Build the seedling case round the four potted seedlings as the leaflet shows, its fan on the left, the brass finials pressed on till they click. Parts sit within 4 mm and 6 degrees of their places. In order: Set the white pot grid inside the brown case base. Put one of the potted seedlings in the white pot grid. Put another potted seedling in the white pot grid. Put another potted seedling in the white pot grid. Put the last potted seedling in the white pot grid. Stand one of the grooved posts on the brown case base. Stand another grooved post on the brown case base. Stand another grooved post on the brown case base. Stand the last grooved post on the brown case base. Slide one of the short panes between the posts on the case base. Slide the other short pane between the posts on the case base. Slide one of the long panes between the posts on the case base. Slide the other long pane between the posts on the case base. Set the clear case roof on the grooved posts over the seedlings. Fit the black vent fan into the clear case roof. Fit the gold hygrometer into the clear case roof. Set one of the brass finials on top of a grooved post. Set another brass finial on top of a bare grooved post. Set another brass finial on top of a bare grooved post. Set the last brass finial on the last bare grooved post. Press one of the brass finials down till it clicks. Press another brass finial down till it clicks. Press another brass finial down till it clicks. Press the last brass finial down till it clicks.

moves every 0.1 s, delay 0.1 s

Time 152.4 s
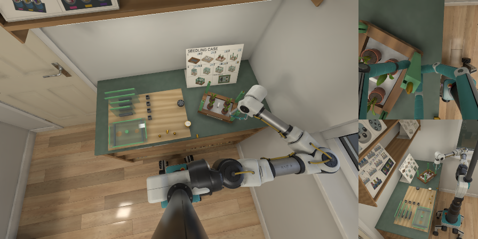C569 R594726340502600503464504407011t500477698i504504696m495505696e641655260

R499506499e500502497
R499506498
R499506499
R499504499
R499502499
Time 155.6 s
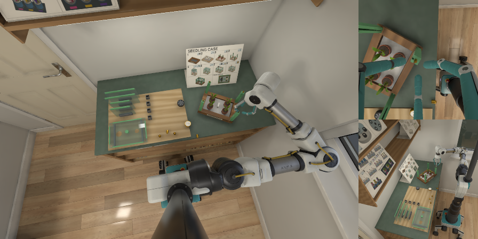C569 R594701340502600504464504407034t500467699i516509699m484509700e641653264

hold
hold
R499498498
R499495498e501497497
R499488498e501488496
R499479498e501476495
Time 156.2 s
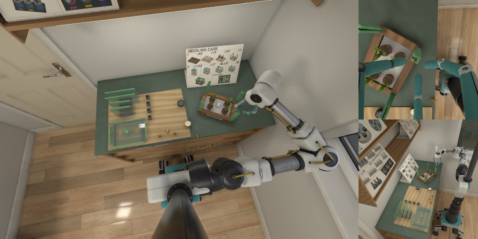C569 R594700340502600503464504407034t500466699i516509699m484509700e641652264

R498471499e501466494
R498465499e501461495
R498460499e500461497
R499462499e500463496
R499465499e501464496
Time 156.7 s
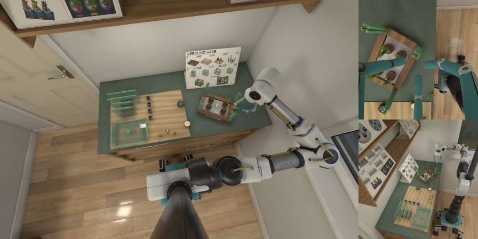C569 R593699343502600503464504407034t500466699i516509699m484509700e640651267

R499468499e501465495
R499468499e501465495
R499468499e501464495
R499468499e501464495
R499471499e501463494
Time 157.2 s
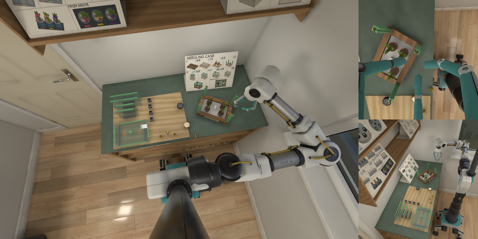C569 R593698345502600503464504407034t500466699i516509699m484509700e640649269

R498477499e501465493
Re500474493
hold
R499497498
hold
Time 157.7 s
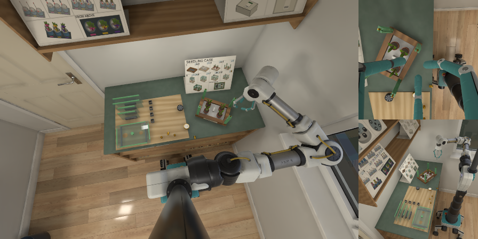C569 R593700346502600503463504407034t500466699i516509699m484509700e640647269

hold
hold
hold
B500502500
B500510500
B500522500
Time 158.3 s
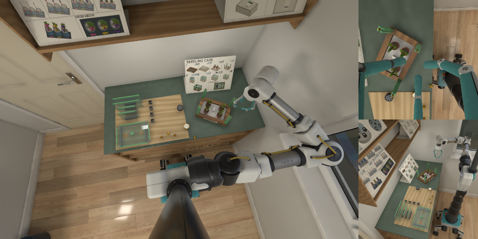C569 R592700346502600503464504407034t500466699i516509699m484509700e638647268

B500536500
B500548500
B500557501
B500561501
B500563500
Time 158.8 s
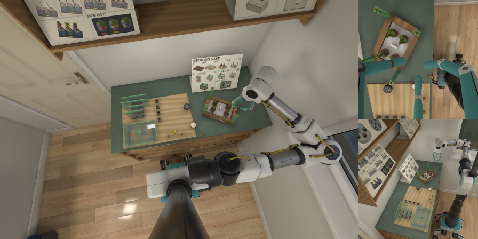C570 R588700345502600503464504407034t500466699i516509699m484509700e634647269

R501499499500500500500 B500562500
B500558500
B499551500
B499543501
B500533501
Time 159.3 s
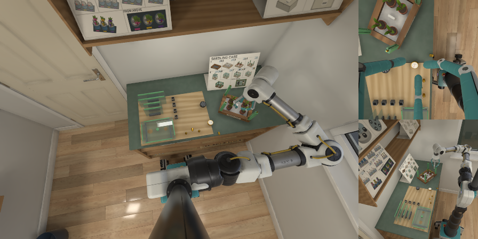C569 R593699346503600503464504407034t500466699i516509699m484509700e642647269

B501521500
hold
R504500500
hold
hold
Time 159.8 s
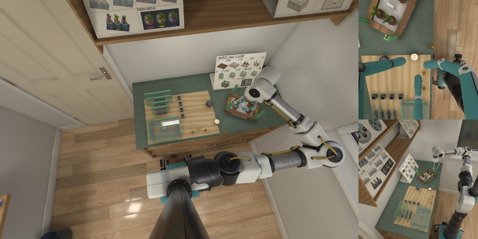C569 R596700346503600503464504407034t500466699i516509699m484509700e643646268

hold
hold
hold
hold
hold
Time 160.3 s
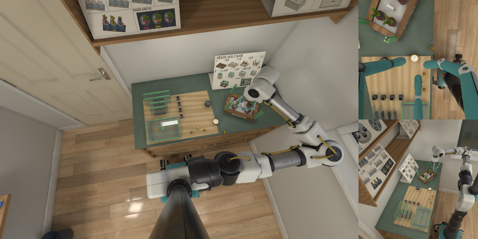C569 R593700346502600503464504407034t500466699i516509699m484509700e639647268

hold
hold
R488502501500501500500t500503500i504502500m496502500
R474505503500503500500t500509500
R455510507500509500500t500502500i500500499m500500499
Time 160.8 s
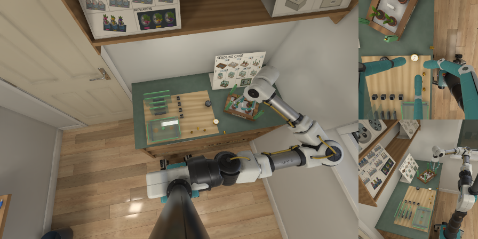C569 R592700346502600503463504407035t500467699i516509699m484509700e640647269

R443514510500516500500t500508497i487493495m513493495
R437516511500524501500t500503500i501501500m499501500
R437516511501529501500
R439515510501533502500t500501502
R441515509501534502500
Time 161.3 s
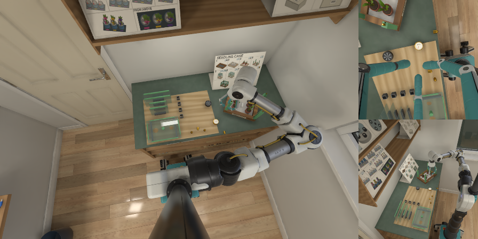C569 R572706350503600503443504418030t500476699i517510699m483510699e634657288

R442514509500535502500t500502500
R442514510500535501500e472518544
R442514510500536501500e470505543
R442514510500536501500e472498539
R442514509501535501500e471495537
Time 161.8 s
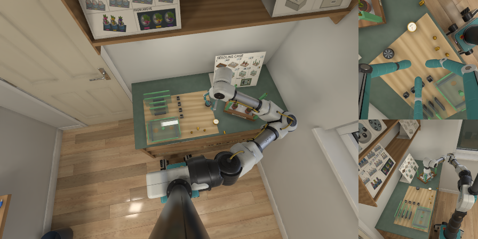C569 R547713354502600502409503458032t500478700i520511699m481511700e620666312

R443515509501535501500e468497536
R443515509501535502500
R443514510500535502500e464501533
R443514509500535502500e461500532
R443514510500535501500e461501530
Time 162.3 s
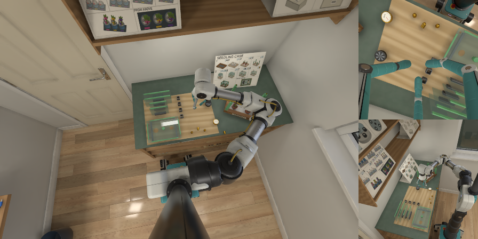C569 R524719359501600501400501505032t500478700i520511699m481511700e604666327

R443515509501536501500e458505528
R442515509501536501500
R443515509501535501500
R443515509500535501500
R443514510500535501500
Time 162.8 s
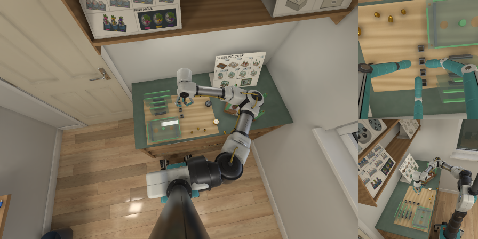C569 R502725363501600501414501551032t500478700i520511699m481511700e585669338

R443515510500535501500
R443514510500535501500
R443515509501535501500
R442514509501534501500
R443515509501532501500
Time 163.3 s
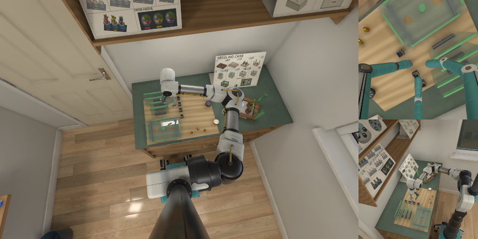C570 R480732367501600500448501586032t500478700i520511699m481511700e564674344

R450513508500526501500
R458513506500520501500
R466519505501514500500
R472527504501511500500e475511498
R481533502e484513497
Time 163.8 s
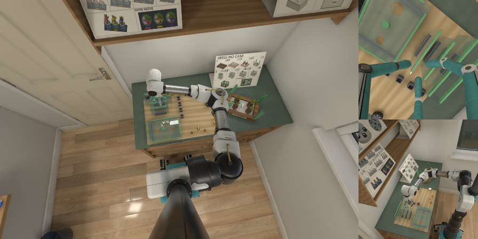C570 R463737370500600499476501597032t500478700i520511699m481511700e550677345

R489533501
R496524499
R499513499
hold
hold
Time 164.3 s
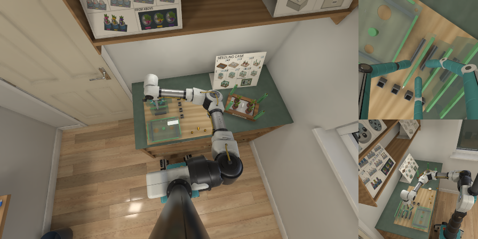C570 R459748371500600500482500598032t500478700i520511699m481511700e546681344

hold
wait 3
R498499498
hold
hold
hold
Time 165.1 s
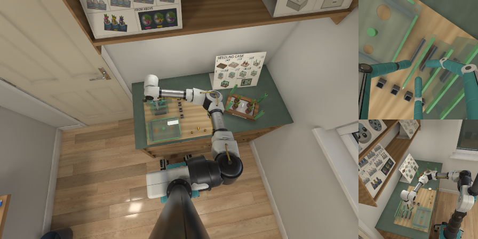C570 R458749371500600500482500598032t500478700i520511699m481511700e546682344

hold
R500507500500501500500
R500514500
R500519500
R500517499
R500512499
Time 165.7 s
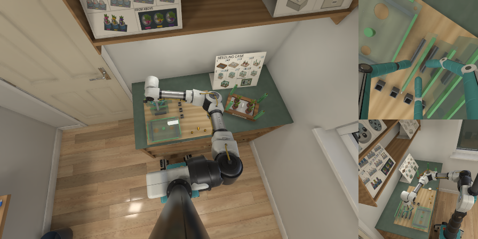C570 R459753371500600500483500599032t500478700i520511699m481511700e546683343

hold
hold
hold
R499499499
hold
Rt500512498i486492496m515491495
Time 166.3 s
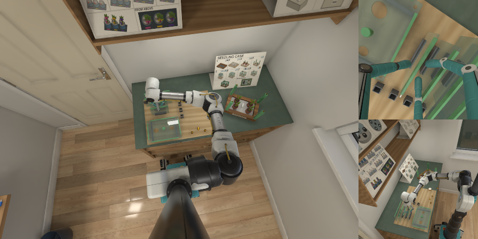C570 R459756371500600500483500599032t500478700i520511699m481511700e546685343

Rt500517495i485491495
Rt500517494i485491494m515491494
Rt500517493i486492493m514492493
Rt500517493i487491493m513490493
Ri489490494m511490494
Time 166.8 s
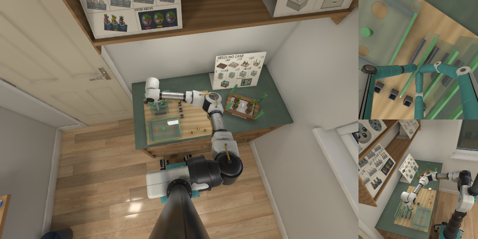C570 R459756371500600500483500599003t500492696i505506694m495506695e546685343

Rt500516493m510490495
Ri490490495
Ri491489495m509489495
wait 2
R499491499
R499482499
R499470499
R500462498
R506454499e508477506
